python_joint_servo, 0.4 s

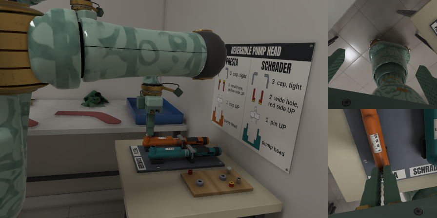R joints 102 24 -99 92 -118 97 -108, 519 -86 75, 0 1 -100, -56 -83 0, 6. L joints 137 40 -98 105 163 -122 107, 439 174 320, 0 0 -100, 0 -100 0, 110. Torso joints 263. Base. Camera -16 -592 330, 74 63 -24, 65 -75 6
right.servo_j([1.788, 0.413, -1.730, 1.603, -2.064, 1.701, -1.877])
right.gripper.move(0.006)
left.servo_j([2.398, 0.698, -1.708, 1.828, 2.844, -2.125, 1.868])
left.gripper.move(0.110)
torso.move(0.263)
base.move(0.000, 0.000, 0.000)

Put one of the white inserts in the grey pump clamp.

right.servo_j([1.778, 0.413, -1.734, 1.600, -2.068, 1.691, -1.874])
right.gripper.move(0.007)
left.servo_j([2.396, 0.696, -1.708, 1.824, 2.844, -2.125, 1.867])
